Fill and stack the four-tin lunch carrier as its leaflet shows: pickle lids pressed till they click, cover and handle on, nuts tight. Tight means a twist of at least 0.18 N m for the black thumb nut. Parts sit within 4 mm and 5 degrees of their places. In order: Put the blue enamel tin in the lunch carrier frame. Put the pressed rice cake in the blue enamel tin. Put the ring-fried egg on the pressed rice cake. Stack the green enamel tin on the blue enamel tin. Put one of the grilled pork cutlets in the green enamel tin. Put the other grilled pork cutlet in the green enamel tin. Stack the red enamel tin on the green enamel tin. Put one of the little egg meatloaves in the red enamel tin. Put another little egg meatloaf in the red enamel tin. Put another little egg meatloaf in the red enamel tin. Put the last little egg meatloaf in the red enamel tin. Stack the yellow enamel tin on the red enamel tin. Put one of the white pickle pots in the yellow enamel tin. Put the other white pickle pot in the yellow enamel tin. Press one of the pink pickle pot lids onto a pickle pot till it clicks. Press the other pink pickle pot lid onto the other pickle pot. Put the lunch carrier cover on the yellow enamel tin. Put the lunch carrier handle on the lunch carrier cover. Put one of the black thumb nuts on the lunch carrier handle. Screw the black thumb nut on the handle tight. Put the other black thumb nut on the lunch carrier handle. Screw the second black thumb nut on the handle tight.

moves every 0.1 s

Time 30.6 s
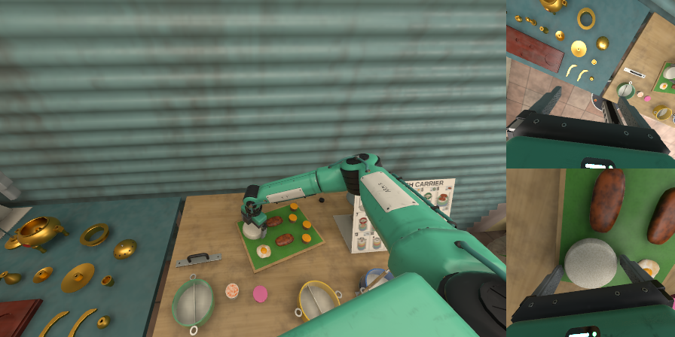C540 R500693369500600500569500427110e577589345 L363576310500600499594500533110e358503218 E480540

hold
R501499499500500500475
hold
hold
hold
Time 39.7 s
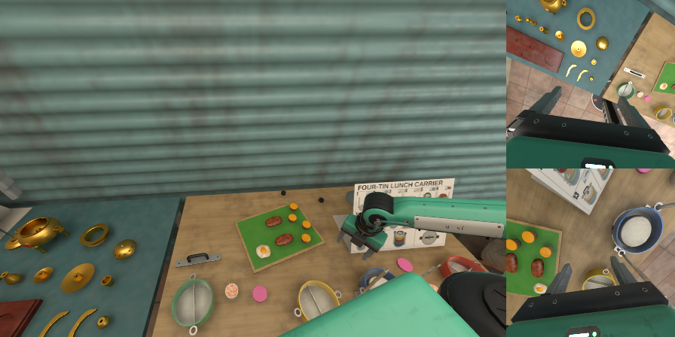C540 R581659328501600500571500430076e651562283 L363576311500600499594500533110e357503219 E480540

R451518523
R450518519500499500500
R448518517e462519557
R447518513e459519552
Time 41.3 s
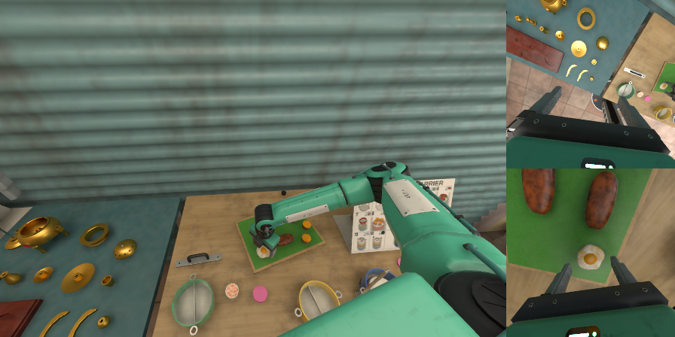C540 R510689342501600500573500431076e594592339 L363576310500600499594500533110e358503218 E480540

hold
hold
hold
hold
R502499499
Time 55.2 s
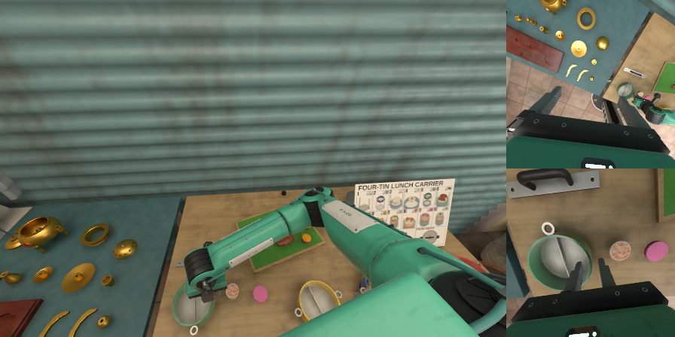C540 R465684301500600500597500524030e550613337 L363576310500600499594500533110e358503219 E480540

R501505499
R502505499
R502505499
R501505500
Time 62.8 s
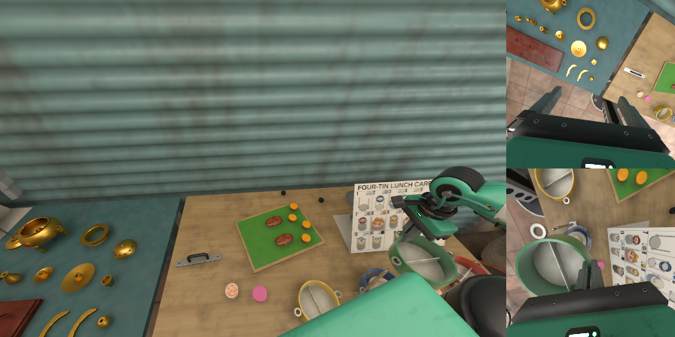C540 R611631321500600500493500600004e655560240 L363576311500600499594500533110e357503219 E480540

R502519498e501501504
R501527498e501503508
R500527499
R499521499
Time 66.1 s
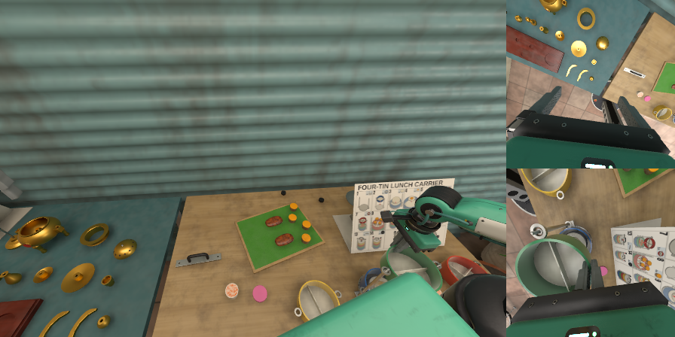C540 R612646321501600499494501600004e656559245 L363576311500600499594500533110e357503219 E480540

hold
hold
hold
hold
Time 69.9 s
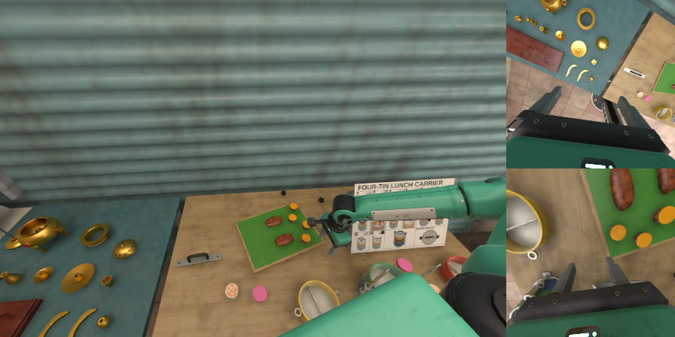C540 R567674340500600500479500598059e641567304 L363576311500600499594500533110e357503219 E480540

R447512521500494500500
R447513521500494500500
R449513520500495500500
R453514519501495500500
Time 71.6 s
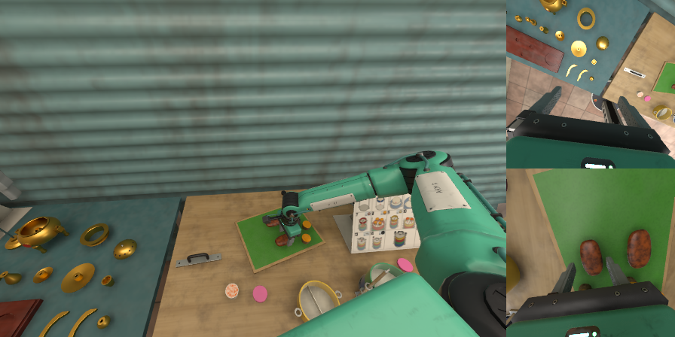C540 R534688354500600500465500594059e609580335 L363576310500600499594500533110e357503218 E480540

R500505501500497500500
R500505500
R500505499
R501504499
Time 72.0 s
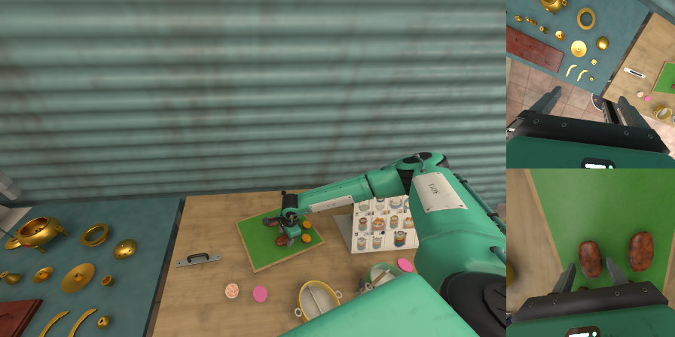C540 R534690355500600500462500593059e608581335 L363576310500600499594500533110e358503218 E480540

R501504499
R500505499
R500505500e495500503
R500504500
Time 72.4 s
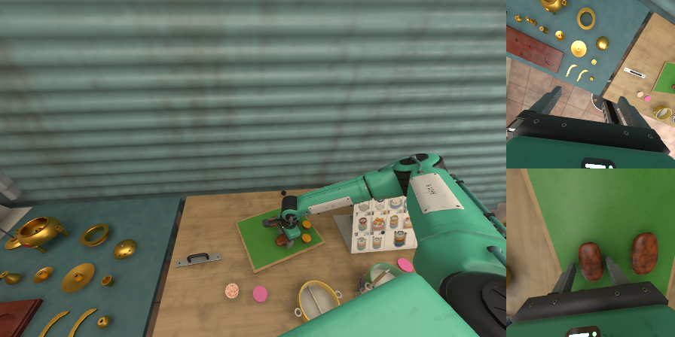C540 R534693355500600500462500593059e607582336 L363576310500600499594500533110e357503218 E480540

R500502500
hold
hold
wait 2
R501499499500500500480
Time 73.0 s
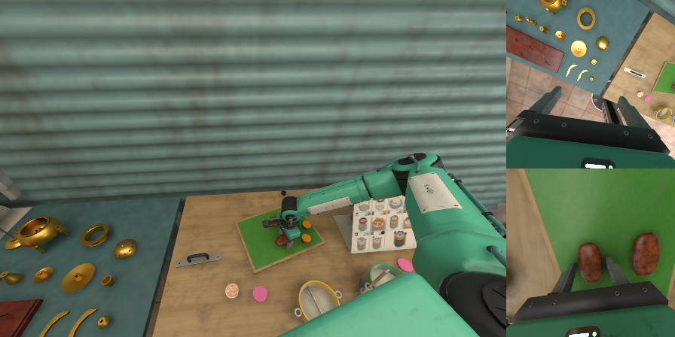C540 R534694355500600500462500593059e607582336 L363576310500600499594500533110e358503218 E480540

hold
R500499499
hold
R500498499500500501494
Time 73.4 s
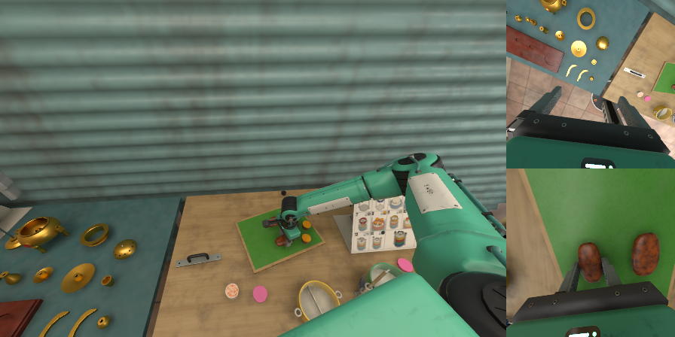C540 R534694355500600500462500593043e607582336 L363576310500600499594500533110e358503218 E480540

R501492499
R501485499
R503477499500502500500
R508472499500507500500
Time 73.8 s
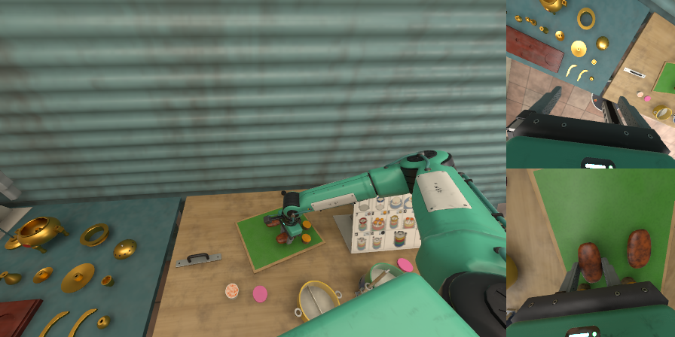C540 R535686355500600500465500594042e610579335 L363576310500600499594500533110e358503218 E480540

R520472500500516500500
R532477499500525500500
R540481499500532500500
R544484500500536500500e532488474
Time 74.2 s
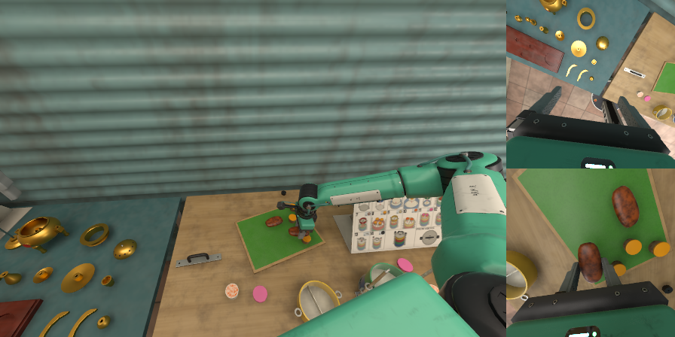C540 R550676355500600500506500600042e623574326 L363576310500600499594500533110e357503218 E480540

R546485500500537500500e531487472
R544484499500537500500
R543484498500537500500
R544485496499537500500
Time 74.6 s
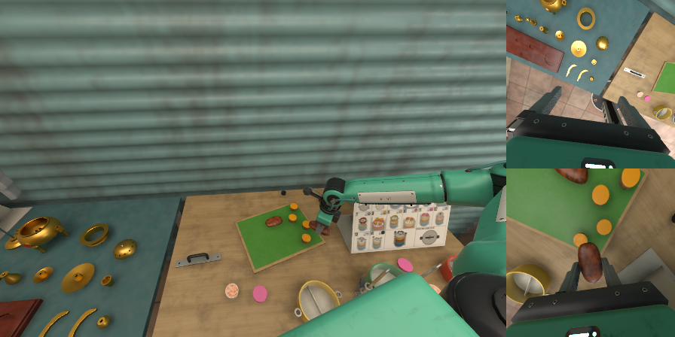C540 R570669354499600501560500580042e637569311 L363576310500600499594500533110e357503218 E480540

R542484493499537500500
R538484490500537500500
R535484486500537499500
R533484482500538499500
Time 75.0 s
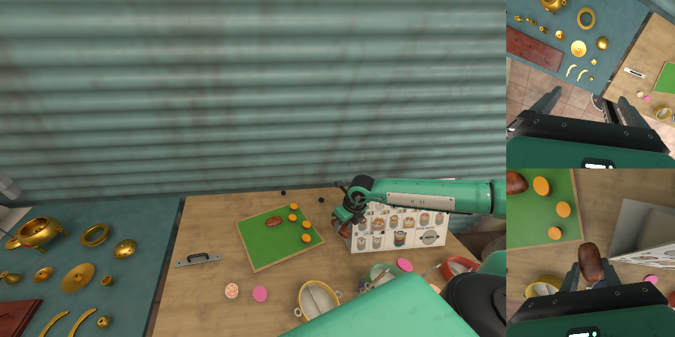C540 R586663350500600500594500534042e646565295 L363576311500600499594500533110e357503219 E480540

R530484479500537500500
R528484475500537500500
R525484471500537500500
R523484467499537500500e512495455 Le500500503
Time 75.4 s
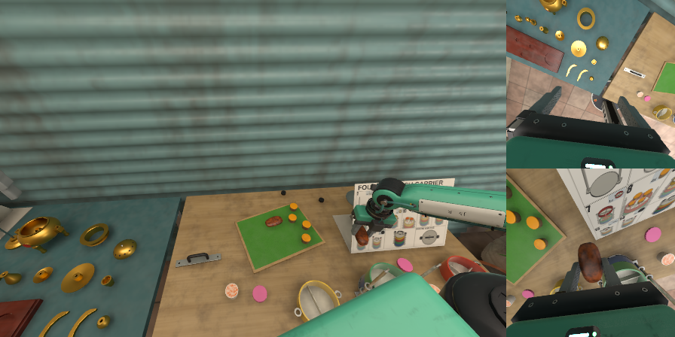C540 R598656338500600501597500478042e653560277 L363576311500600499594500533110e357503219 E480540

R520485463499537500500
R517484461500538500500
R516484459500537500500
R515485457499537500500e502495444
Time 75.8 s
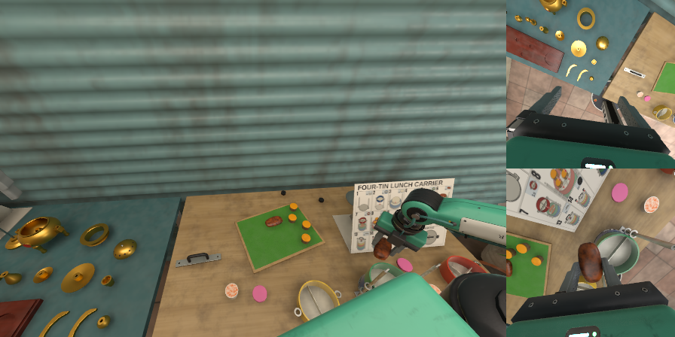C540 R606649321500600501569501428042e656558254 L363576311500600499594500533110e357503219 E480540

R515487456499537501500e497495444
R514491458500536501500e493495447
R513504462499532500500e493497458
R511517468499527500500e494500470
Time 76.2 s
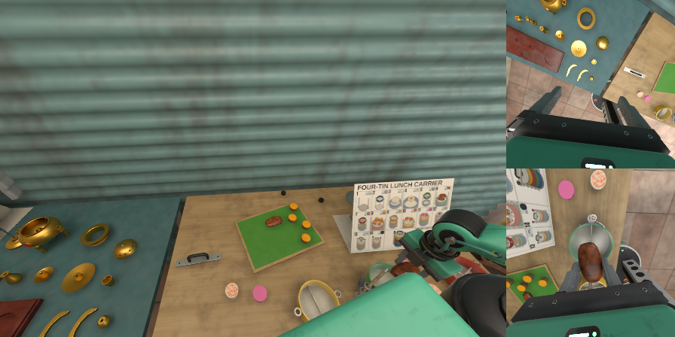C540 R612649304499600500523501403042e654556230 L363576311500600499594500533110e357503220 E480540

R507529479500519500500e497505490
R504536488500511500500e502506505
R502531494500505500500e503507511
R501519497
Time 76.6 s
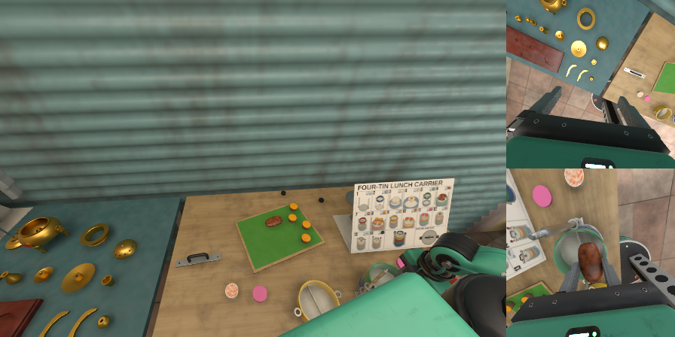C540 R614663299499600500508500400042e653558229 L363576311500600499594500533110e357503220 E480540

R500508498
hold
hold
R500499499
hold
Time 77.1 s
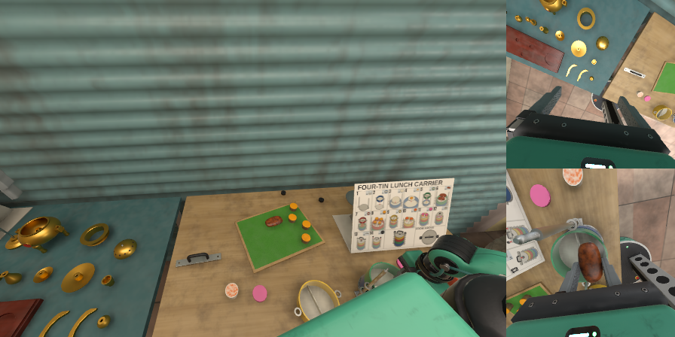C540 R614664299499600500508500400042e654559230 L363576311500600499594500533110e357503220 E480540

hold
hold
hold
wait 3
R499504499500501500500
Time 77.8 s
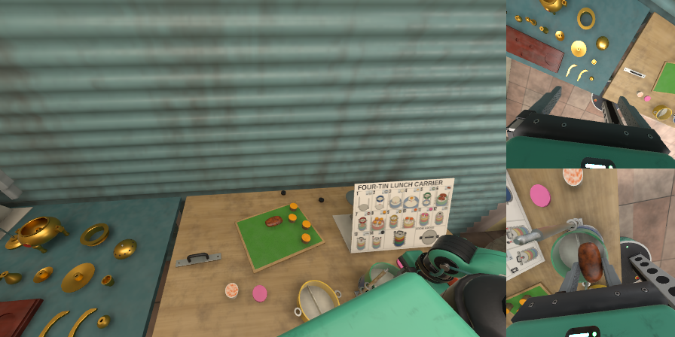C540 R614664299499600500508500400042e654559230 L363576311500600499594500533110e357503220 E480540

R497510499
R498516499
R500519499
R500520499e503501522
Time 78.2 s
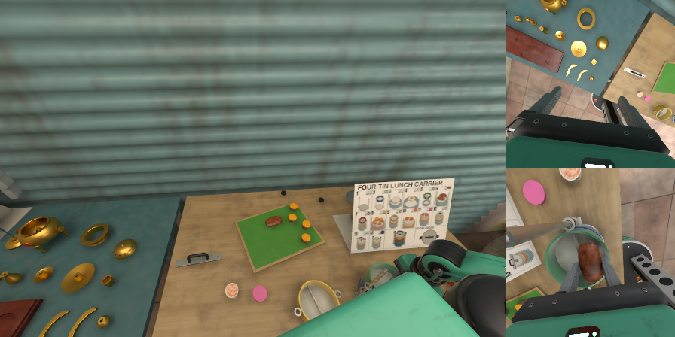C540 R613671299499600500508500400042e655561236 L363576311500600499594500533110e357503220 E480540

R500518499e503496526
R501513499500500499500e502496523
R500508499e501498517
R500503499e501497508
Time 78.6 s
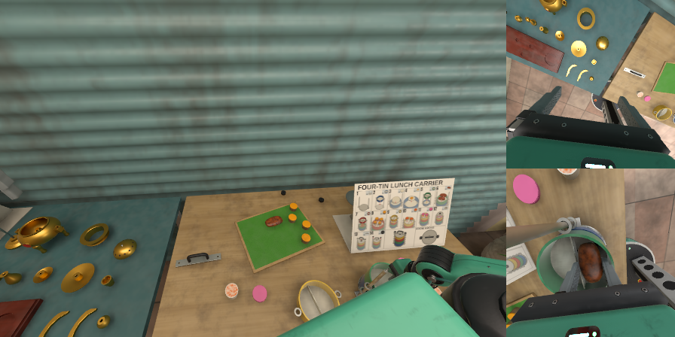C540 R613677298500600500508500400042e656559245 L363576311500600499594500533110e357503219 E480540

R500500498500500500510
R499499499500500500504
hold
hold
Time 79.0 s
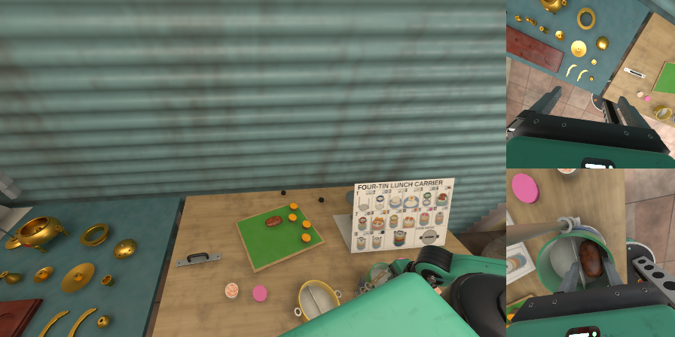C540 R613677299500600500508500400046e656559246 L363575311500600499594500533110e357503219 E480540

hold
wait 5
R500498501
R500497504e501494508
R500492503e500491507
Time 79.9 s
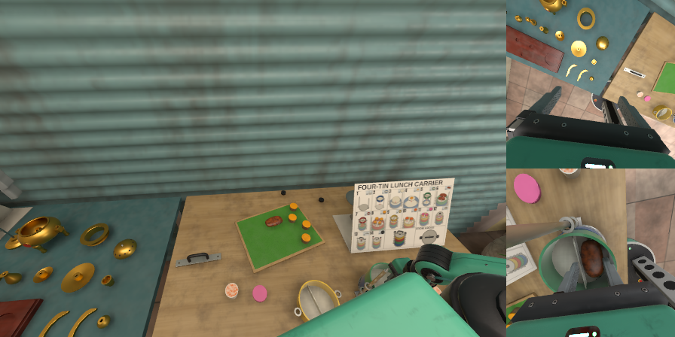C540 R613677300500600500508500400046e656558247 L363576311500600499594500533110e357503220 E480540

R500486501e500490497
R500478499
R499471499
R497463503
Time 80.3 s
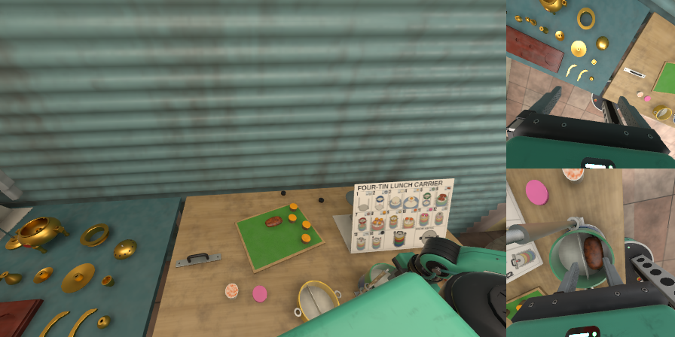C540 R613668300500600500507500400046e655554242 L363576311500600499594500533110e357503219 E480540

R493459510500499500500
R486465521500498500500e500502504
R479475533500498500514e503511526
R474490542500497500500e504516548
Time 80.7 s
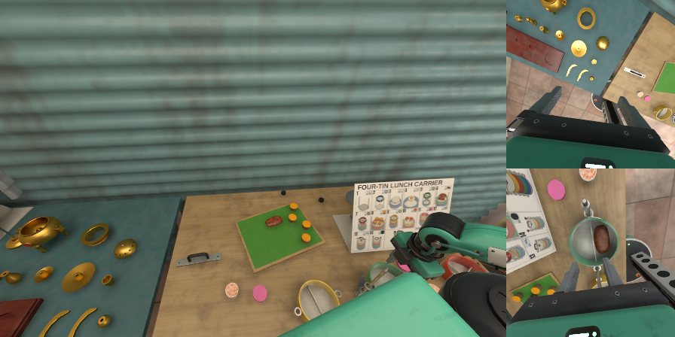C540 R607653310500600500510500400054e656553244 L363576311500600499594500533110e357503220 E480540

R472503547500496500500e501518563
R470511546500496500500
R469513544500497500500
R467514542501497501500
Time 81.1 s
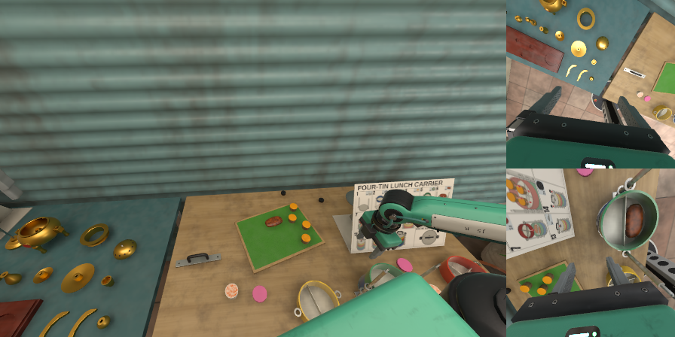C540 R594657330500600499515499401060e654560272 L363576311500600499594500533110e357503219 E480540

R466515541501497501500
R464515539500497500500
R461515537500496500500
R459515535501496500500
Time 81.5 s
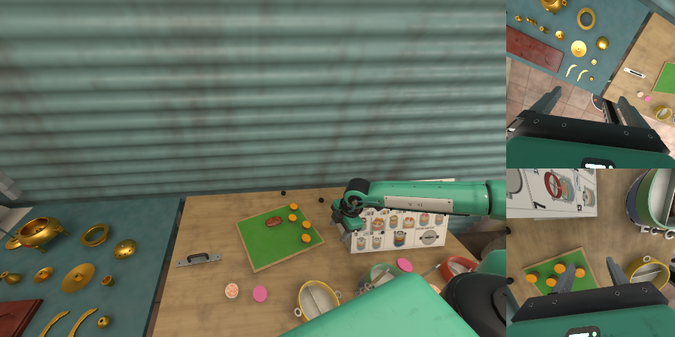C540 R578665348500600499520499402060e644566299 L363576311500600499594500533110e357503219 E480540

R458515533501496500500
R456515530501497500500e463511548
R454515527501497500500e460511545
R453514525501496500500e458512541
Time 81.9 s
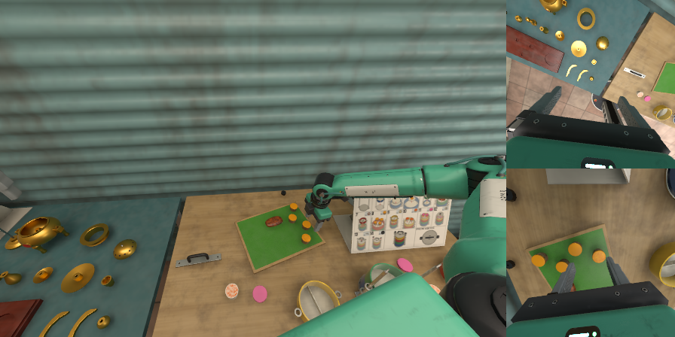C540 R558672362500600500526500403060e628571320 L363576310500600499594500533110e357503218 E480540

R452514522500497500500
R451514522501497500500
R452515522501496500500
R457517519
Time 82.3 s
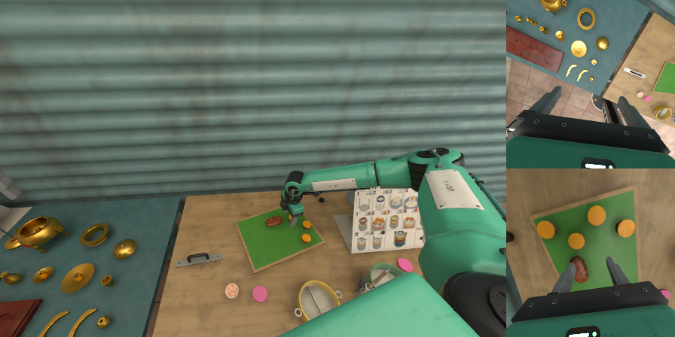C540 R537679373500600499531499405060e609577335 L363576310500600499594500533110e358503218 E480540

R463518516501498501500
R478516509501498501500
R491512504
R498506501
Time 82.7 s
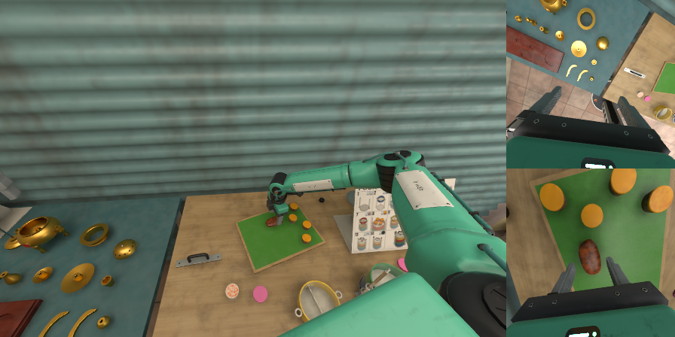C541 R526686378500600500533500406060e598583340 L363576310500600499594500533110e358503218 E480540

hold
R501499499
hold
hold
R501500499500499500500
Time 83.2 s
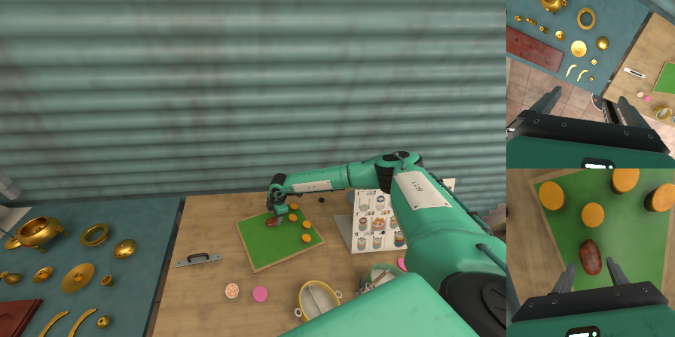C540 R525687378499600500533500406060e597584340 L363576310500600499594500533110e358503218 E480540

R500503499500497499500
R500505499500496499500e492500503
R500505499500497500500
R500504499500498500500
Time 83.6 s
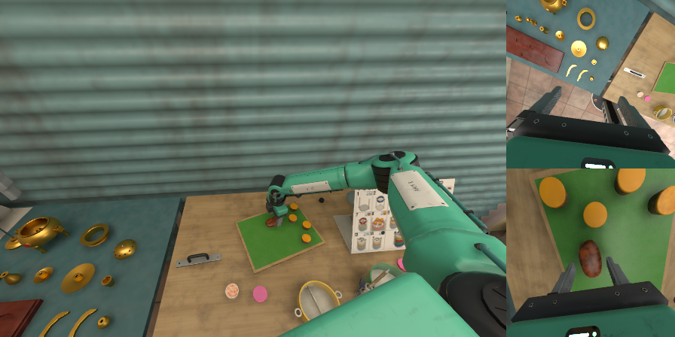C540 R525689378500600500537500407060e596584341 L363576310500600499594500533110e358503218 E480540

R501505499
R501504499
R501504499
R500505499
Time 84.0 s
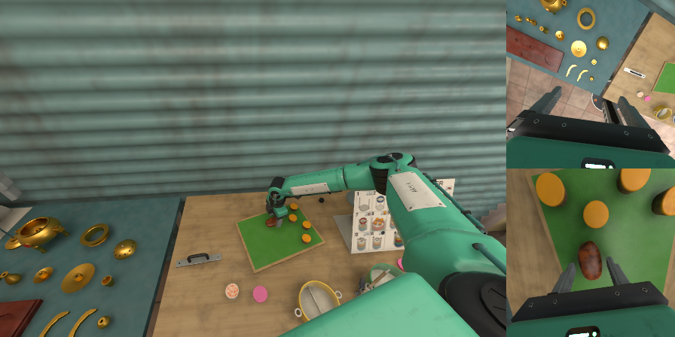C540 R525691378500600500538500408060e595585341 L363576310500600499594500533110e357503218 E480540

R500505499
R501504499
R501502499
hold
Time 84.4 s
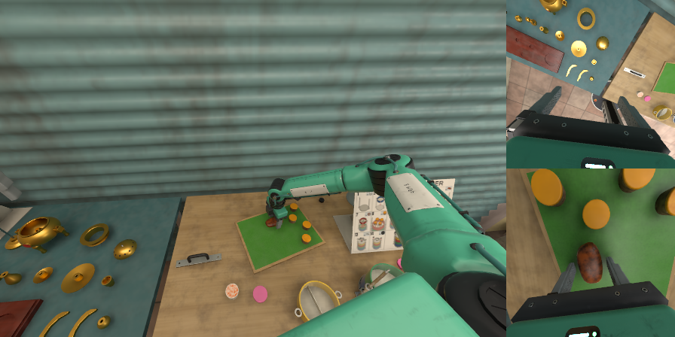C540 R525694378500600500538500408060e594587341 L363576310500600499594500533110e358503218 E480540

hold
R500499500500500500479
hold
hold
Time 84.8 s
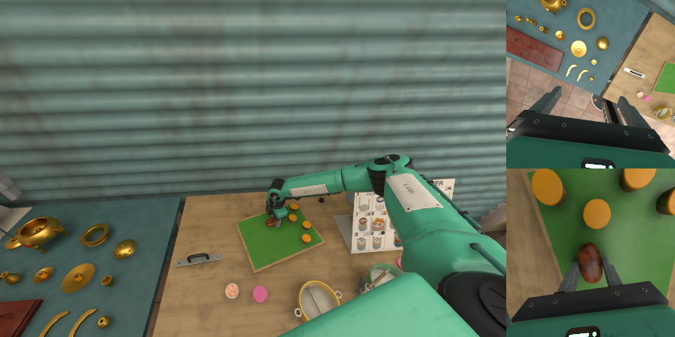C540 R525694378500600500538500408044e594587341 L363576310500600499594500533110e358503218 E480540

hold
R501498499
R501492499
R501485499500500500495
